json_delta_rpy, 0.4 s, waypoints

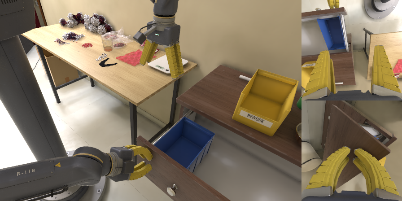R 615 -23 716, 45 69 -57, -15 68 72, 11. L 577 158 982, 0 0 -100, -95 30 0, 110. Camera 762 -378 1292, -30 73 -62, 92 40 3

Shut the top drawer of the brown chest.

{"right": {"position": {"x": 32.5, "y": 101.2, "z": 0.0}, "rotation": {"roll": -3.2, "pitch": 1.3, "yaw": 0.6}}, "left": {"position": {"x": 0.4, "y": 0.1, "z": -0.8}, "rotation": {"roll": -0.2, "pitch": 0.1, "yaw": 0.0}}}
